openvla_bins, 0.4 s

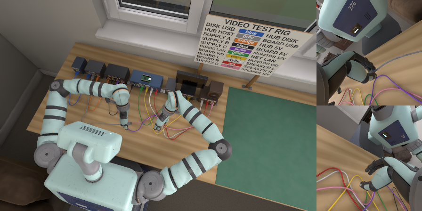R 19 108 971, 1 37 93, -74 63 -24, 30, tips 13 18 104, 20 60 105, 6 61 105. L -177 99 977, 2 38 93, -12 -92 38, 9, tips 13 -27 104, 21 -45 105, 6 -51 105. Base. Camera 1792, -1 -38 -93

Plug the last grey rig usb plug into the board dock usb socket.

128 128 128 128 128 128 95 128 128 128 128 128 128 128 128 128 138 60 157 128 90 29 0 128 128 128 128 128 128 128 128 128 128 128 128
